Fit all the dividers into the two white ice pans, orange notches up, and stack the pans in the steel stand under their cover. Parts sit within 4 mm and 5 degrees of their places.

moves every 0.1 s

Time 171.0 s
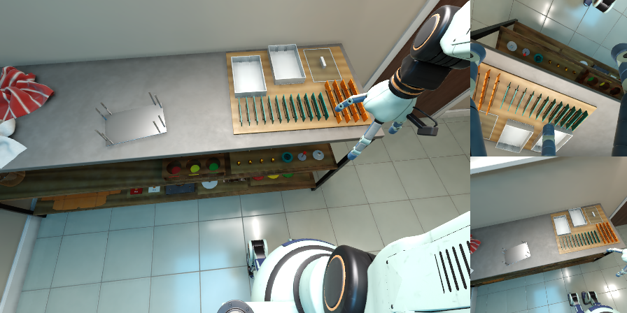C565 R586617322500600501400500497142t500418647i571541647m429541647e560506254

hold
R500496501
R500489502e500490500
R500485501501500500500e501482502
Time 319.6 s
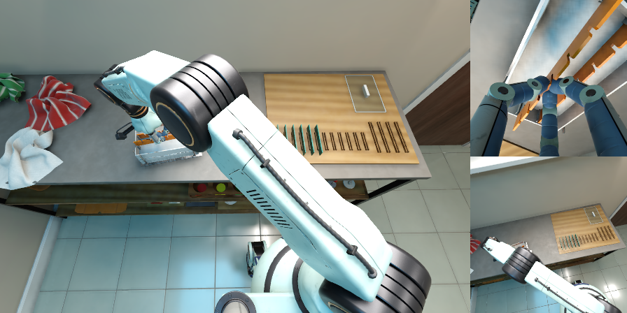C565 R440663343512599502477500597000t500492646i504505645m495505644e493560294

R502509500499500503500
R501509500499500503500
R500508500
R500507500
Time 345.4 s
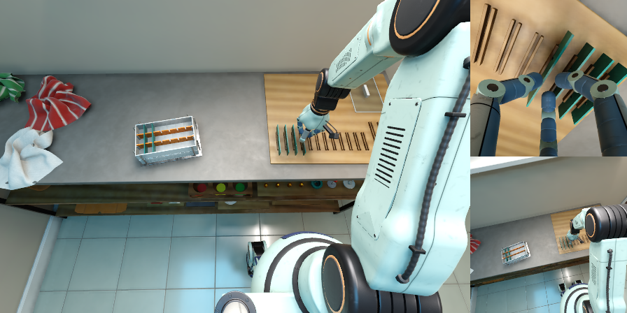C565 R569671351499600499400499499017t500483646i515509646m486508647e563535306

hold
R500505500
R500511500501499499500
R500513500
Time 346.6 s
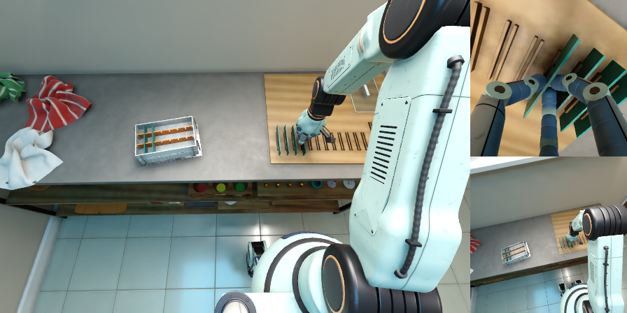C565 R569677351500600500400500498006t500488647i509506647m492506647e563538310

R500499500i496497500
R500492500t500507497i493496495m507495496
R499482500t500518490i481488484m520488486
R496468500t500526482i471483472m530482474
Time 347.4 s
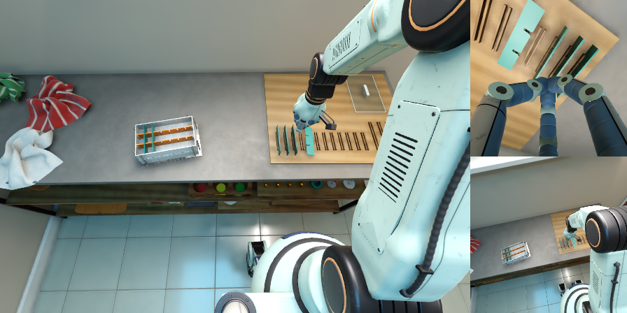C565 R559656351500600501400500497000t500493644i505502644m495502644e557525297

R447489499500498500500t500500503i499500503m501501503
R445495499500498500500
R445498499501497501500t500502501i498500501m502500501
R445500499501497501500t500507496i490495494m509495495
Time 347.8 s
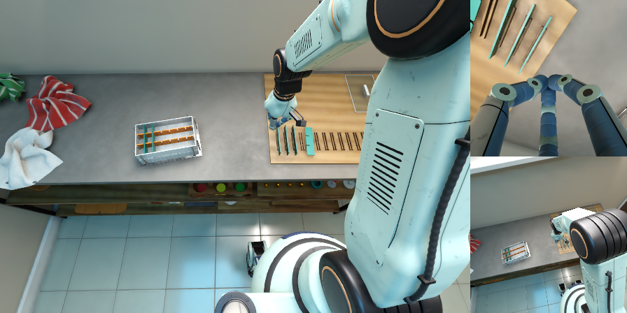C565 R538653350501600502400501494000t500491648i507503648m493504648e547524294

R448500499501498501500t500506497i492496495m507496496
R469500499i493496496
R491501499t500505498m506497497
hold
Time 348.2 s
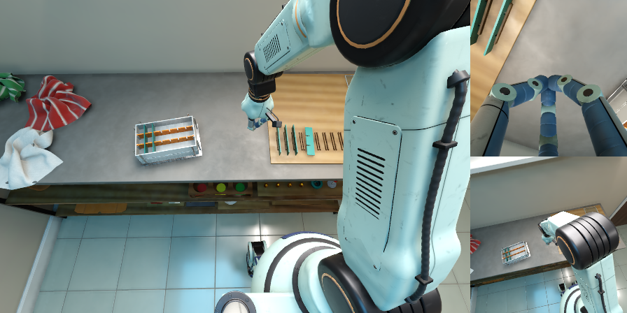C565 R521653350500600503400500491000t500492647i506503648m494503647e540525294

R501500500500500500500
Rt500497501i501501500m499501500
Rt500478506i522513506m478513506
R500500500t500454506i540523506m459524506
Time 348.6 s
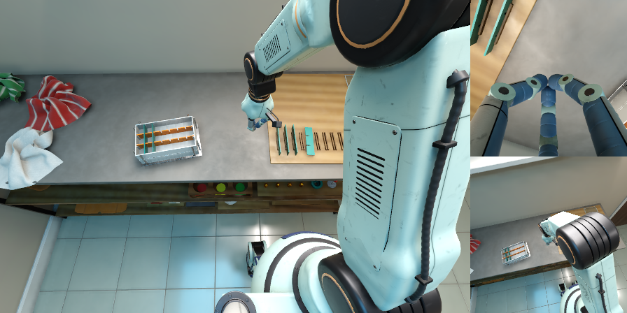C565 R521653350500600503400500491002t500490648i508504648m492504648e540525294

Rt500442501i553531501m446532500
Rt500457496i546527493m460523496
Rt500474494m473516493
Rt500485495m486508495
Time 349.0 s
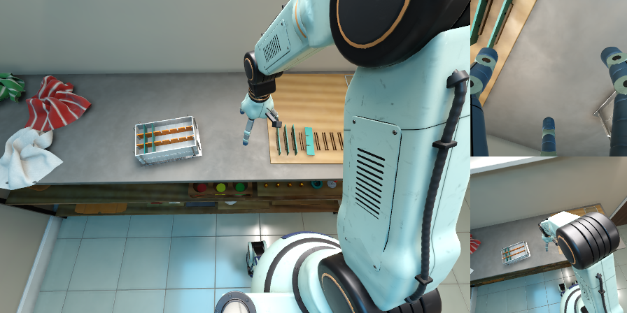C565 R521653350500600503400500491133t500427650i566538649m436537650e540525294

Rt500490497m493504497
Rt500494498
Rt500503499i497498500m502499499
R505500500t500513500i490494500m510494500
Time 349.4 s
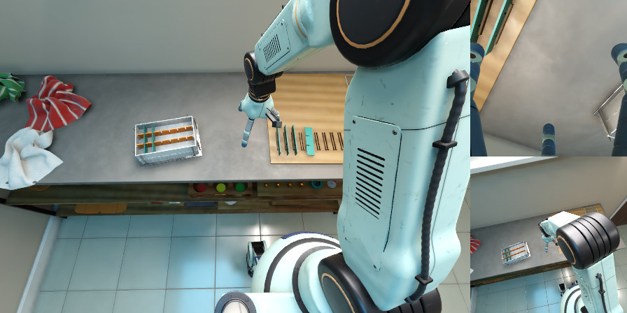C565 R521653350500600503400500491142t500418647i570540647m430540647e540525294

R512501500500501500500t500513500i490494500
R525502500500502500500t500510499i491495499m509495499
R537504501499503500500t500506499i491495499m509495499
R545504501499503500500t500505500i490494500m509495500
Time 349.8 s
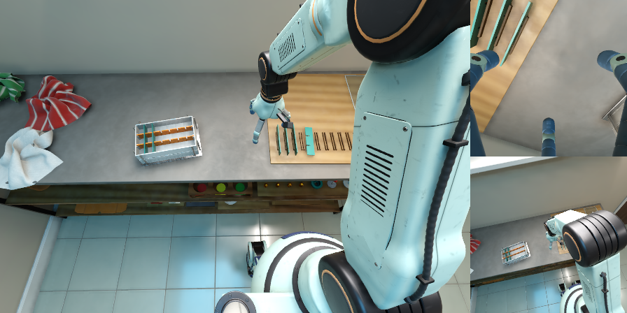C565 R529654350500600503400500494119t500432647i558533647m442534647e545525295

R548505501499503500500t500505500i489494500m510494500
R548505500499504500500t500507500i489494500m510494500
R549505500499504500500t500508500i489494500m510494500
R549504501499504499500t500508500i489494497m510494499
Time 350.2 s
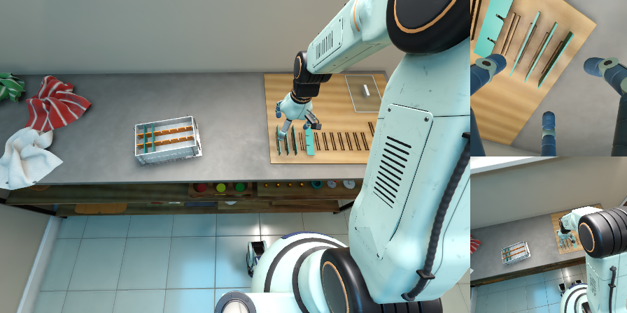C565 R553656350499600501400499500091t500441646i543525646m455526647e555525296

R549505501499504499500t500508500i489494493m510494495
R545508501500503499500t500509500i489493488m510494491
R539513501500503499500t500509500i495497494m506497494
R525522500t500512494i497498494m504498494
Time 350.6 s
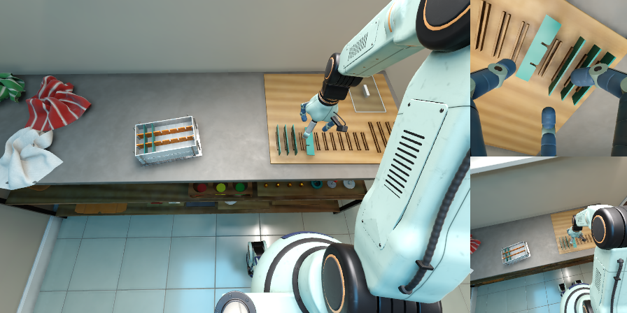C565 R572660351500600500400500505064t500452646i530517636m468519639e564528299

R510530500t500512491m504498495
R503528500t500510491i499499498
R501520500500500500500
R500511500t500502496
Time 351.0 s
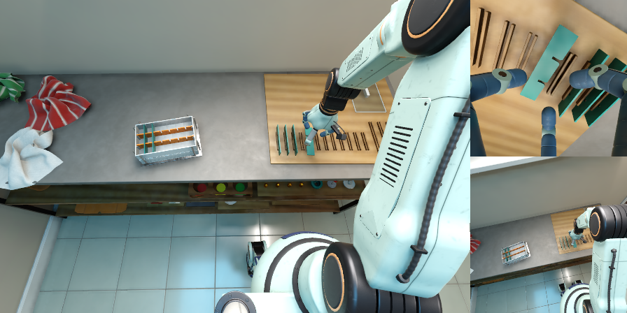C565 R575671351500600500400500505051t500466637i529516634m472517634e567535306

Rt500501499i499500500
Rt500502502i494497498m505497497
Rt500500501i500501500m500500499
Rt500500498i501501500
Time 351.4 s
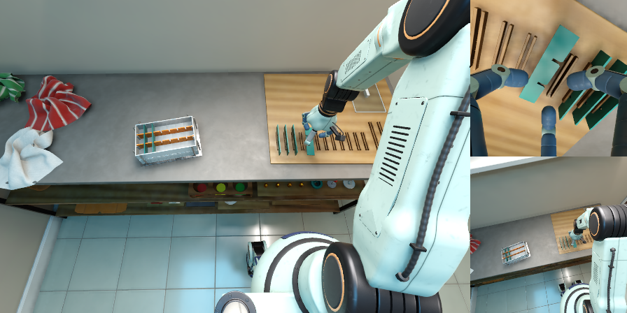C565 R575672351500600500400500505046t500467637i526515633m474515633e567535307

Rt500500497
hold
Rm499500501
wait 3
R500506500t500501499i500499499m501500498
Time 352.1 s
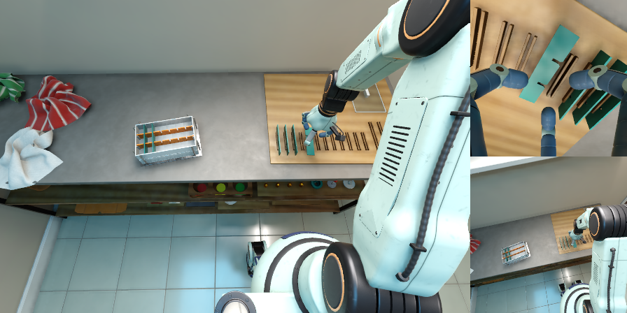C565 R575672351500600500400500505050t500467634i528517633m471516634e567535307

R499513500
R499516500m501500499
R500517500
R500514500
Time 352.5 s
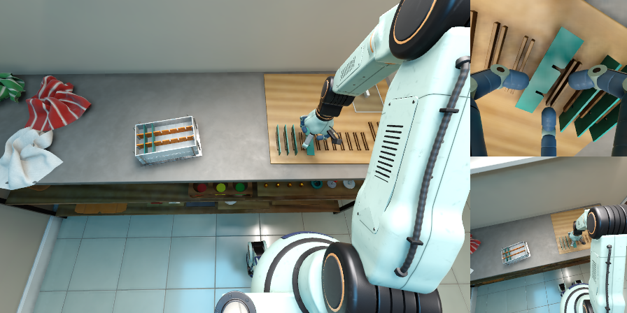C565 R575679351500600500400500505048t500468633i528516632m472516632e567540310

R500510499
R500507500
R500506500t500504500i496498500m504497500
R500504500
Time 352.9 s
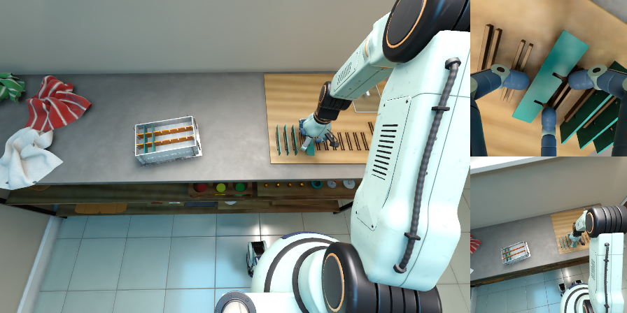C565 R575682351500600500400500505046t500469633i527515632m473516633e567542312

R500502500i496498500m504497500
R500501500t500505500i496498500m504498500
Rt500506500i496498500m504498500
Rt500502500i496498500m504498500
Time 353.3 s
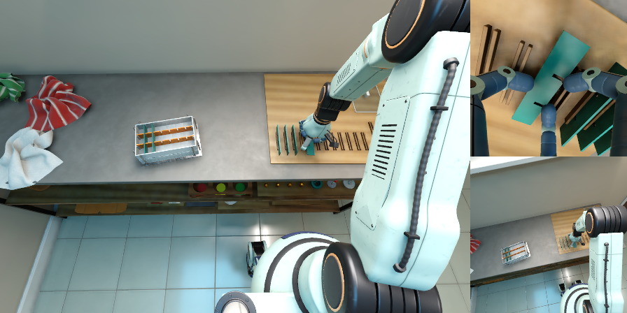C565 R575683351500600500400500505036t500474633i523513632m478513632e568543313

Rt500499499i496498500m499500500
Rt500499499i501500500m500499500
Rt500502499i498499499m503498499
Rt500504499i497498498m505497498
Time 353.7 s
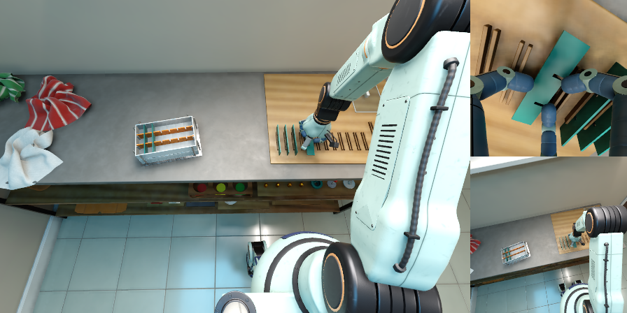C565 R575683351500600500400500505034t500474632i520512632m479513632e568543312

hold
Ri496497498
Rm505497498
hold
hold
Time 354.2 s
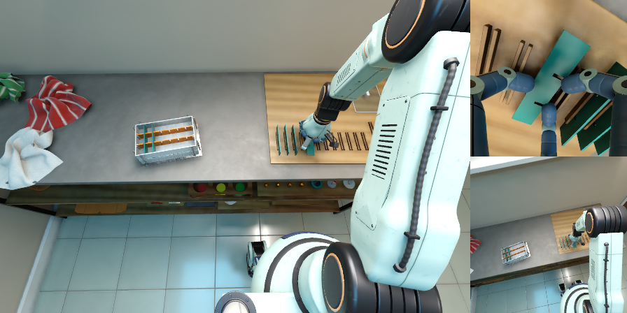C565 R575683351500600500400500505033t500474632i520512632m479512632e568543312

hold
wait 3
R500498500
R500495500
R500493500
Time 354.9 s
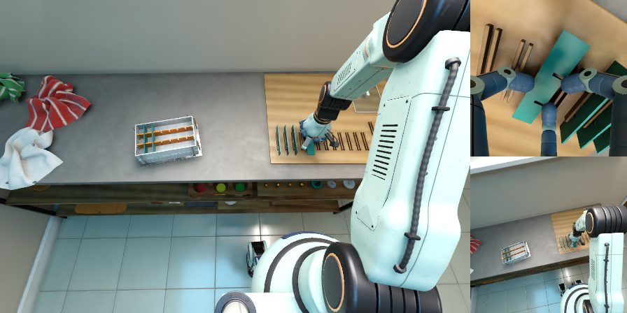C565 R575682351500600500400500505033t500474633i520512632m479512633e567542312

R500493500
R500492500
R500490500
R500486500
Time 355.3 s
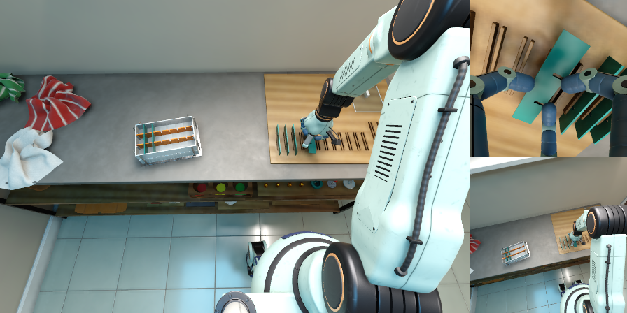C565 R575678351500600500400500505033t500474633i520512632m479512633e567539310

R500482500
R500482500
R500486500
R500493500
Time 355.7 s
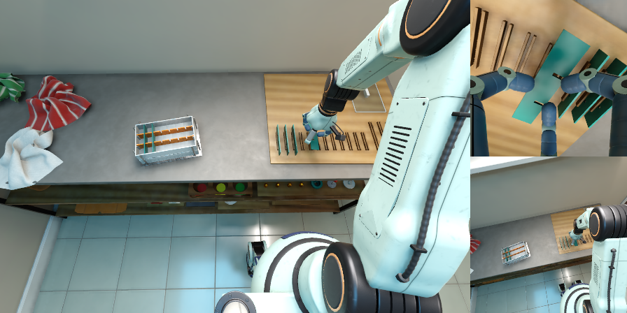C565 R575671351500600500400500505033t500474633i520512632m479512633e566534306

R500498500
hold
hold
R499492500
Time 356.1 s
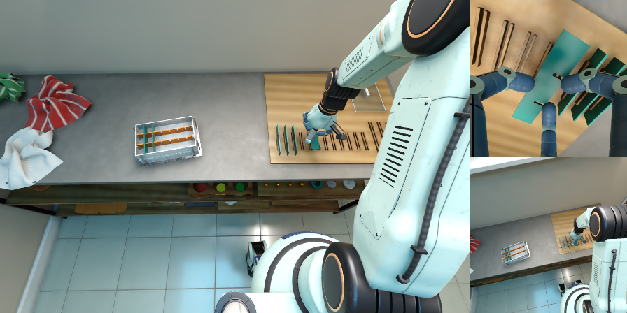C565 R575670351500600500400500505033t500474633i520512632m479512633e566534305

R496483500
R485473500
R472469499500499500500
R460474499500497500500
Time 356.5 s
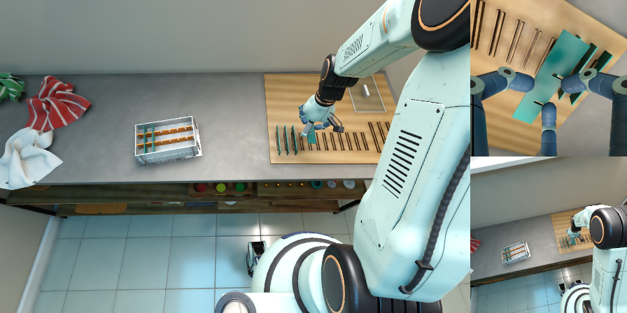C565 R568659351500600500400500505033t500474633i520512632m480512633e562527299

R451484499500497500500
R447492499500497500500
R446497498500497500500
R447500498500497501500
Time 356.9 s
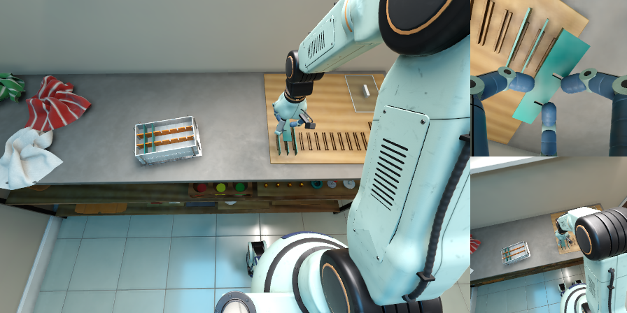C565 R543655350501600501400501499033t500474633i520512632m480512633e551524295

R447500499500497501500
R446500499500497501500
R446500499500497501500
R446500499500497501500
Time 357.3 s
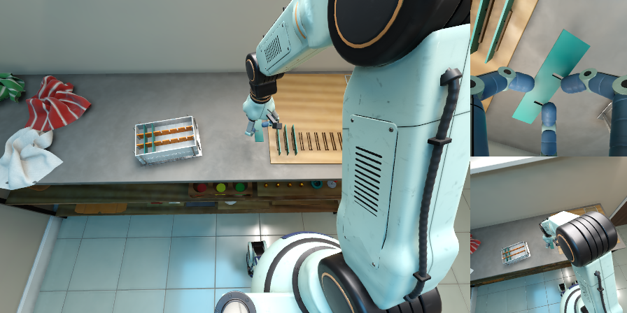C565 R519655349500600501400500495033t500474633i520512632m480512633e540526295

R446500498500497500500
R446500498500497500500
R446500499500497501500
R446501499500497501500
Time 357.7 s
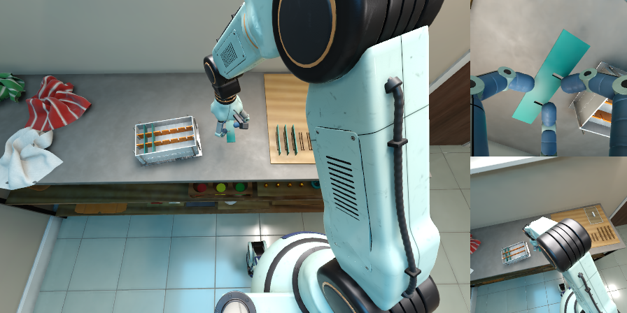C565 R495655348501600501400501490033t500474633i520512632m480512633e528530295

R446500499500497501500
R447500499500497501500
R446500498500497501500t500503499i495496497m505498497
R446500498500497501500
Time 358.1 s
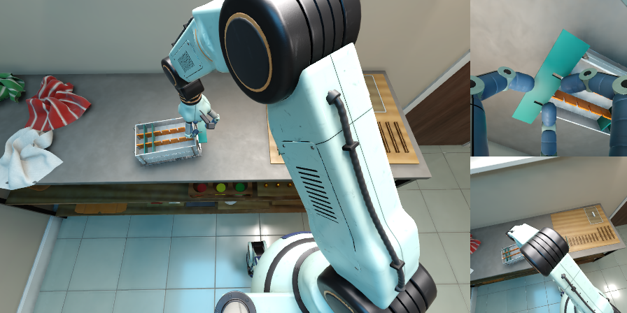C565 R471655347500600500401500486033t500474633i521511632m480512632e516537295

R446500499500497501500
R447500499500497501500
R448502499500497501500
R453509499501497500500
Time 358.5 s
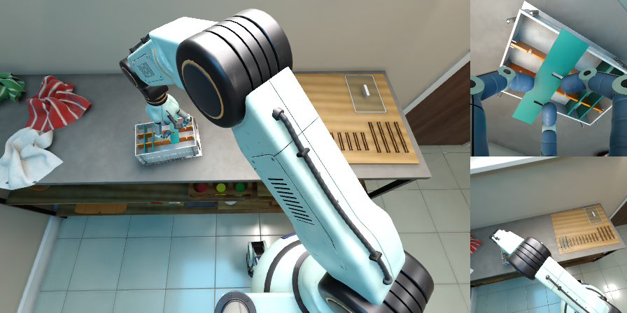C565 R447655347500600500402500481033t500474633i521511632m480512632e504547295

R461516499501498500500
R478518499500499501500
R493517500
R500510500i496498498m503498499
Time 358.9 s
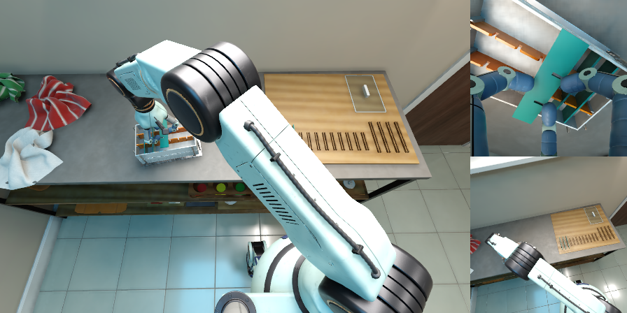C565 R439663346500600500402500480033t500474633i521511632m480512632e496558296

R501504500t500503499m502498499
Ri497498498
hold
R500500500
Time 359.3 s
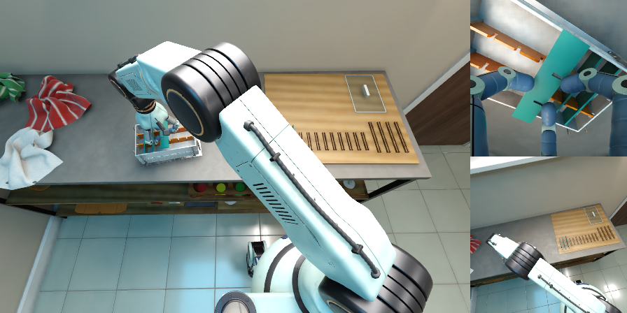C565 R439663346500600501402500480033t500474633i520511632m480512633e496558296

R499503500501499499500
R499507500502499497500
R499509500
R498508500501500498500
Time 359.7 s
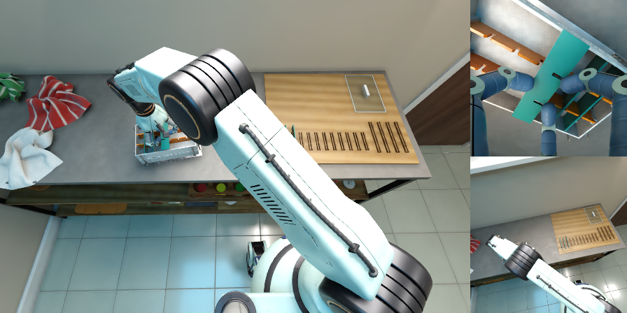C565 R439666346503600502402503479033t500474633i520511632m480512633e495560296

R499508500
R500507500t500502499i498498499m502499499
R500504500t500501500i499499500m501500500
R500502500t500499500i501501500m499501500
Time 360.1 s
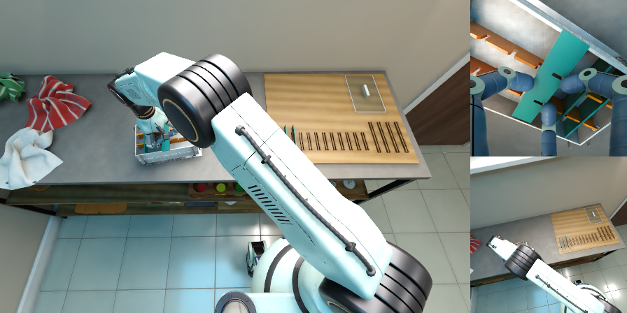C565 R439668346504600503402504479033t500474634i520511632m480512633e494562296

Rt500496500i503502500m497502500
Rt500494500i505503500m495503500
Rt500494500i507504501m493504501
hold
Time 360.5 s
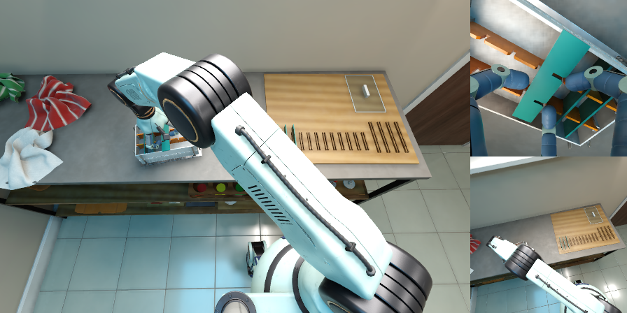C565 R439669346504600503402504479046t500468634i526515632m474516633e494562296

Ri504502502
R500499500
R500495500
R500489500
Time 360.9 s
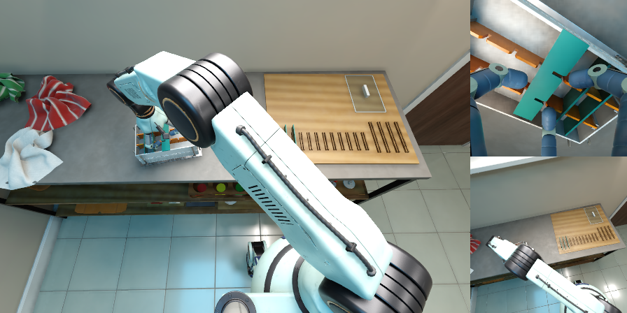C565 R439667346504600503402504479050t500467633i529516634m472517633e494562296

R500482500
R500477500
R500480500
R500486500
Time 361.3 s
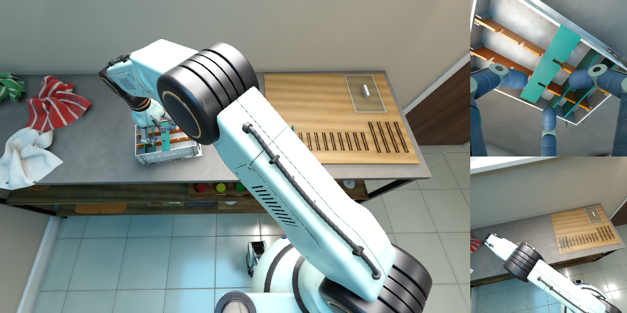C565 R439659346503600503402504479050t500467634i529516634m472517633e496557295

R500493500
hold
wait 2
Rt500498502i502502501m498501502
Rt500488509i511507508m489506509
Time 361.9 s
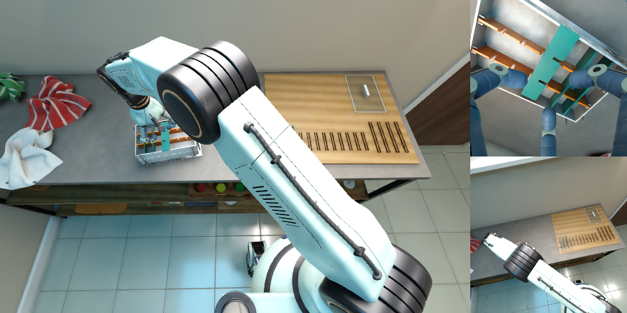C565 R439657346504600503402504479051t500466634i529516634m471517634e496556295

Rt500473514i526515514m473515514
Rt500464511i535521511m464520511
Rt500470504i530517503m470517503
Rt500478499
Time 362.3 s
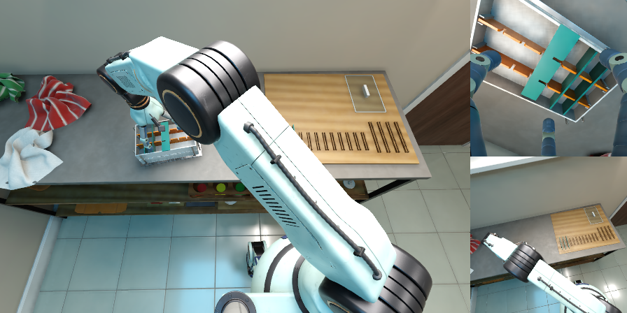C565 R439657346504600503402504479121t500434649i560535649m440535649e496556295

hold
hold
Ri501501500m499501500
R501499500500500501500t500513500i489494500m510494500
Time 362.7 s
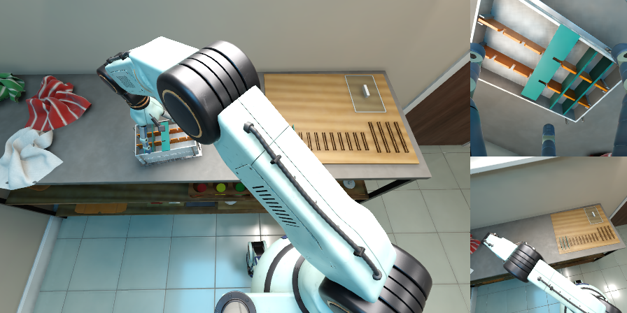C565 R439657346504600503402504479142t500418647i571541646m430541647e496556295

R501498500499500503500t500513500i489494500
R502495500498499507500t500510499i491495499m509495499
R503493500497499512500t500506499i491495499m509495499
R503491500496500516500t500505500i490494500m510494500
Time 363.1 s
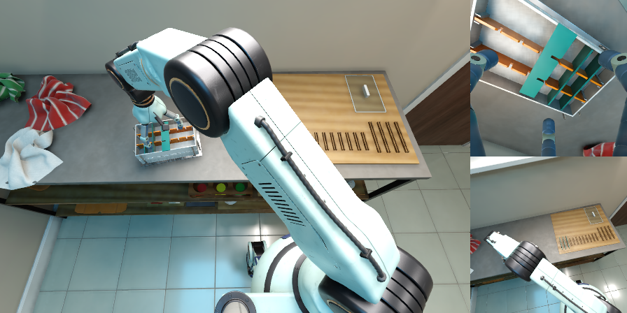C565 R439655346493600500403493479118t500432647i558533646m443533647e500551295

R504490501495500518500t500505500i489494500m510494500
R504489501495500518500t500506500i489494500m511494500
R503489501495500518500t500508500i489494500m510494500
R503490501496500517500t500508500i489494500m510494500
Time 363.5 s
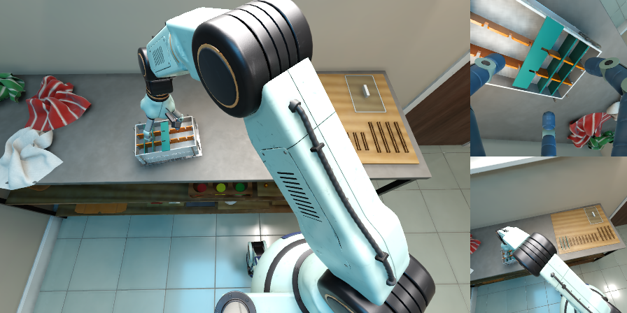C565 R440651346467594493408466480092t500440647i544526646m456526647e510544297

R504491501496500517500t500509500i490494500m510494500
R503492501496500514500t500509500i490494500m510494500
R502494501497499510500t500509500i491494500m510494500
R500497500499499506500t500511500i496497500m504498500
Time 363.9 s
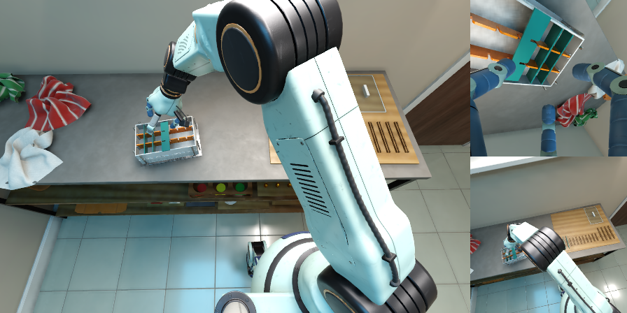C565 R441647347449585489417447482066t500452647i532519647m467519647e515541299

R500499500t500512500i497498500m504498500
Rt500512500i498499500
Rt500506498i489494497m511494497
Rt500504500i499500500m501499500
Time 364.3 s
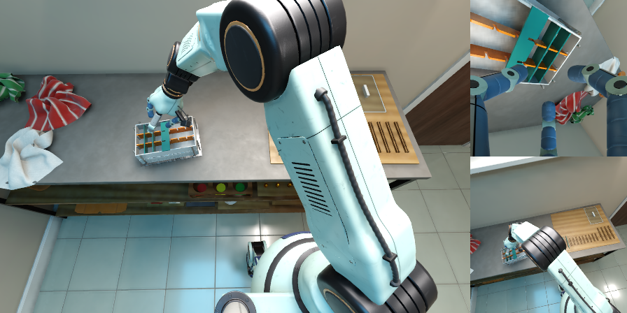C565 R441647347447584489418446482049t500465646i527515646m473516646e516541299

hold
hold
hold
hold
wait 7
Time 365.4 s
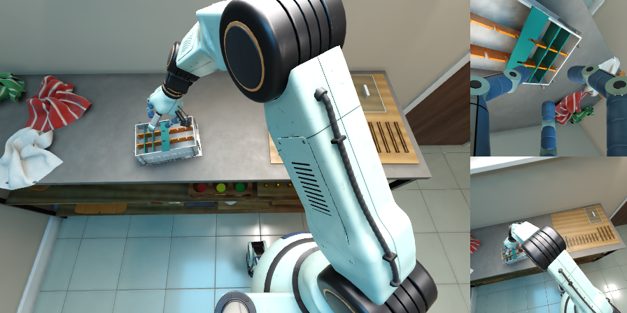C565 R441647347447584488418446482049t500467647i528516646m472516647e516541299

R500503500
R500509500
R500516500
R500523500
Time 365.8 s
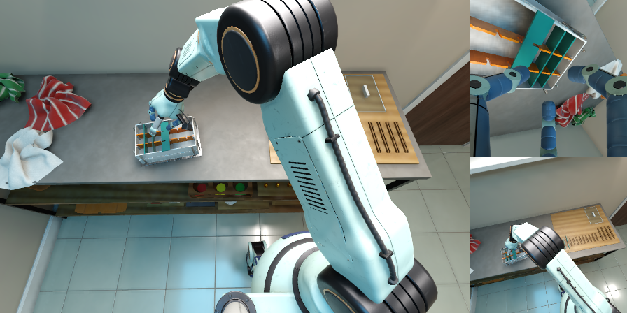C565 R441652347447584488418446482049t500467647i528517646m472516647e515543301

R500524500
R500519500
R500512500
hold
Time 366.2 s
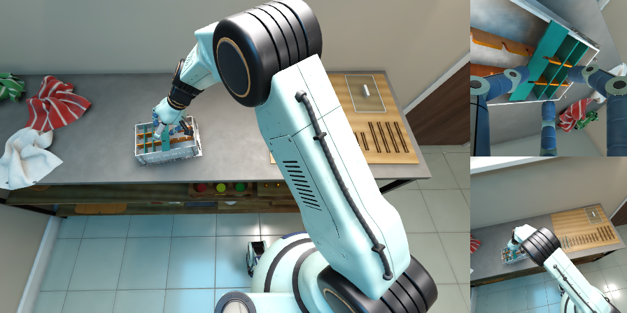C565 R441659347447584488418446482049t500467647i528517646m472516647e513548303

hold
hold
R500505500
R501510500
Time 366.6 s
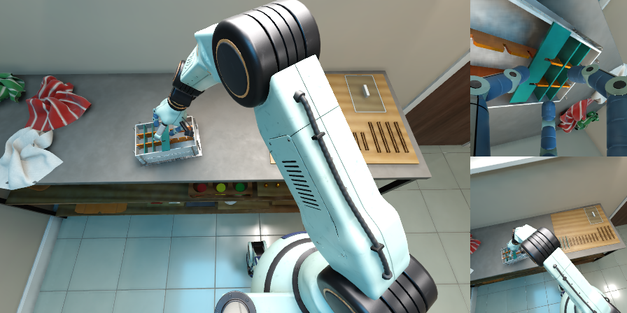C565 R441661347447584488418446482050t500467647i528517646m472516647e513548303

R500512500
R498511499
R496509499
R495508499
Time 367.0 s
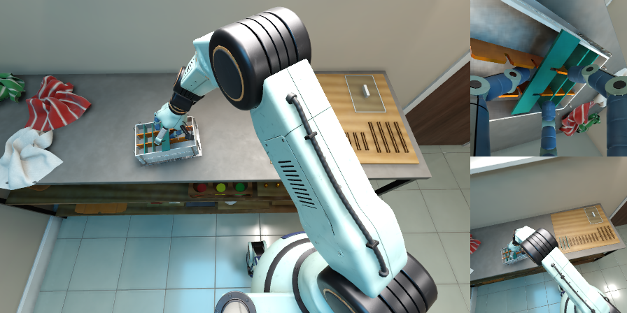C565 R440665346447584488418446482050t500467647i528517646m472516647e511552305

R494505499500501501500
R493503499
R495499499500500500500
R497496499
